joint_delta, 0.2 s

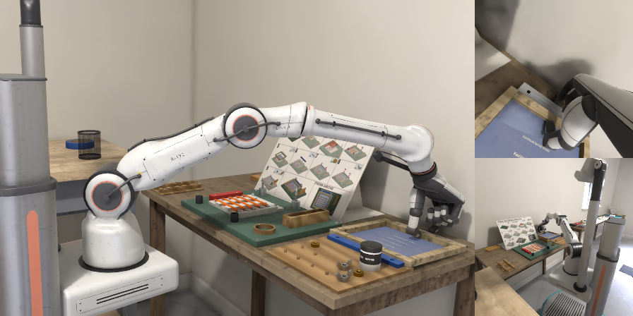R joints 39 56 44 4 63 -60, 739 -451 -6, -8 0 -100, 99 -9 -8, 28, tips 23 32 158, 23 101 157, 9 62 96, -14 57 86, -30 56 77. Torso joints 351. Base. Camera -494 -1095 455, 64 74 -20, 76 -65 3

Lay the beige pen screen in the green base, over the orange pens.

R499498491490514503485t501516495i502485495m500500497r499501497l500501498 B500500500
